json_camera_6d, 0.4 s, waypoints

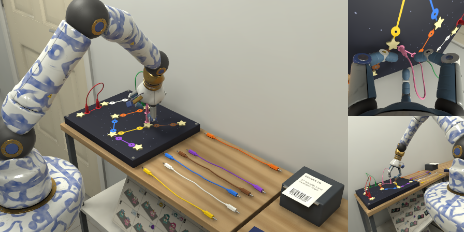R -89 -19 1464, -15 54 83, -24 -83 50, 38, tips 0 -27 133, 24 13 132, -23 13 132. Base. Camera 788, -2 -87 -50
{"arm": {"position": [-0.089, -0.019, 1.464], "rotation": [-0.958, 0.127, -0.256, -0.244, -0.829, 0.503], "gripper": 0.038, "thumb": [0.000, -0.027, 0.133], "index": [0.024, 0.013, 0.132], "middle": [-0.023, 0.013, 0.132]}, "base": [0.000, 0.000, 0.000]}

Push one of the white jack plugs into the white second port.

{"arm": {"position": [-0.087, -0.094, 1.408], "rotation": [-0.954, -0.301, -0.008, 0.244, -0.788, 0.565], "gripper": 0.040, "thumb": [0.000, -0.027, 0.133], "index": [0.024, 0.014, 0.133], "middle": [-0.024, 0.014, 0.132]}, "base": [0.000, 0.000, 0.000]}
